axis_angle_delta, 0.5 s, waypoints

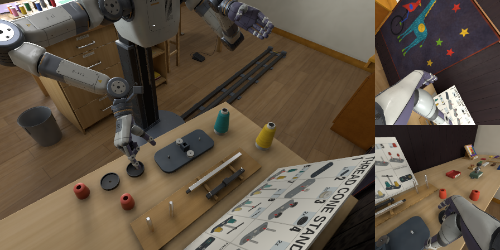R 487 -447 52, 60 22 -77, 34 -94 -1, 58, tips 15 -3 125, 15 96 126, 7 43 74, -10 40 66, -22 39 59. L 544 23 348, 62 -78 -2, -76 -61 22, 96, tips 15 12 123, 21 -106 124, 4 -106 125, -13 -107 122, -28 -104 102. Base. Camera 837 -660 601, -44 53 -73, 76 65 2

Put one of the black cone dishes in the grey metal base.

right position: -1.1 -4.6 -0.4; rotation: -0.76 -0.07 0.64 0.8; gripper: 5.8; thumb: 0.0 0.0 0.0; middle: 0.0 -0.1 -0.1; ring: 0.0 0.0 0.0; little: 0.0 0.0 0.0
left position: 0.0 0.0 0.0
base: 0.0 0.0 0.0
